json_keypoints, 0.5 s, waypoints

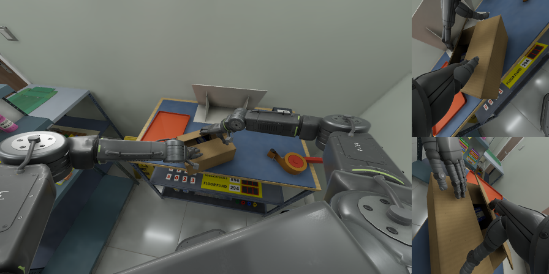R 523 -177 1001, -1 -1 -100, 67 74 -1, 81, tips 12 -31 88, 14 113 86, 2 112 90, -11 111 88, -26 105 71. L 431 -36 986, -16 12 -98, -79 58 20, 25, tips 46 -87 62, 22 -120 81, 4 -129 85, -15 -122 82, -34 -104 71. Base. Head -16 51. Camera 128 -23 1562, 60 -17 -78, -28 -96 0
{"right": {"points": [523.7, -176.0, 1120.9, 488.8, -214.1, 1001.4, 556.5, -139.7, 1000.3], "thumb": [12.4, -31.2, 88.3], "index": [13.6, 113.1, 86.4], "middle": [2.5, 112.1, 89.6], "ring": [-10.6, 110.9, 87.5], "little": [-25.6, 104.6, 70.6]}, "left": {"points": [450.2, -50.5, 1103.4, 413.7, -23.3, 990.2, 449.0, -49.5, 981.4], "thumb": [46.4, -87.2, 62.2], "index": [22.2, -120.0, 81.2], "middle": [3.9, -129.4, 84.9], "ring": [-14.8, -121.7, 81.8], "little": [-33.6, -103.6, 71.2]}, "base": [0.0, 0.0, 0.000], "head": [-0.280, 0.898]}

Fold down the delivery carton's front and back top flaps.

{"right": {"points": [522.5, -168.6, 1115.4, 481.4, -215.0, 1001.0, 547.6, -139.9, 990.9], "thumb": [12.4, -31.1, 88.4], "index": [22.5, 105.8, 92.5], "middle": [3.9, 109.6, 92.1], "ring": [-10.4, 110.2, 88.4], "little": [-25.8, 105.0, 70.1]}, "left": {"points": [449.2, -49.7, 1121.8, 410.8, -22.4, 1009.2, 446.0, -48.3, 999.8], "thumb": [46.7, -87.0, 62.4], "index": [22.4, -120.0, 81.2], "middle": [1.1, -128.4, 86.0], "ring": [-14.7, -121.7, 81.8], "little": [-33.3, -102.7, 71.5]}, "base": [-0.4, -0.2, 0.000], "head": [-0.278, 0.899]}
